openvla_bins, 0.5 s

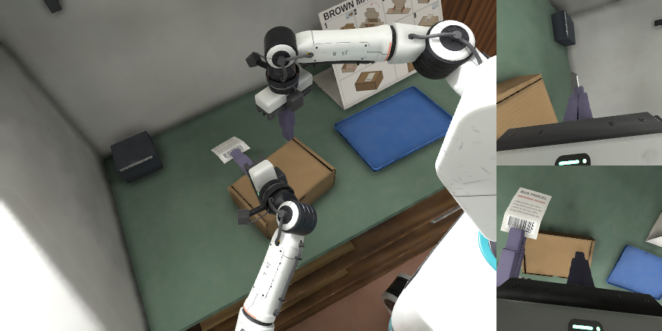R 101 -80 865, 15 56 81, 78 -58 25, 0. L -27 -24 846, -46 -48 74, -29 -71 -64, 0. Base. Camera 833, -15 -56 -81

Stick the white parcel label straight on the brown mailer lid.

128 128 128 128 128 128 0 210 143 101 114 123 110 0 128 128 128
